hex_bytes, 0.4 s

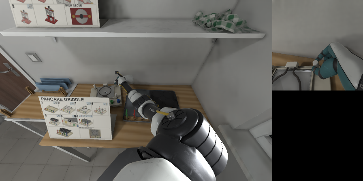R -200 626 713, -70 71 5, 7 -1 100, 6, tips 15 31 124, 16 58 126, 6 45 63, -10 43 56, -22 42 51. Base. Head -49 46. Camera 1556, 0 72 69, 100 0 0

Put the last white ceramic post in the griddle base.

7B380584D800800800FFF800800800800800800800800800800800800800800800800800800800800
